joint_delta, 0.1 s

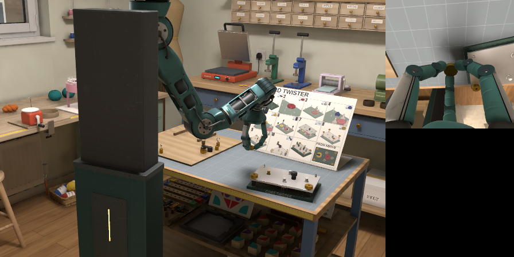R joints 43 23 97 44 -111 112, 429 -230 110, 0 0 -100, -72 -70 0, 20, tips 0 -16 152, 16 9 152, -17 10 152. Torso joints 767. Base. Camera -1104 -643 651, 88 37 -29, 40 -92 2

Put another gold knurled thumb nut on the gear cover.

R552527430497499425485t500513494i485493493m516490491 B500500500
